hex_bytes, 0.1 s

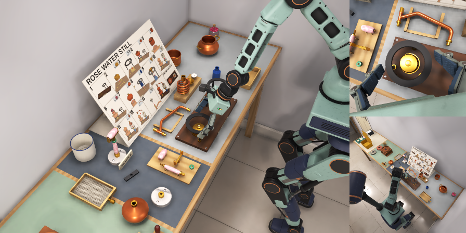R 85 1100 972, -48 88 -1, -3 0 100, 133. Base. Camera 1167, -1 74 68, 100 1 0

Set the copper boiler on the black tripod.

81F80E79180080080009B800800800
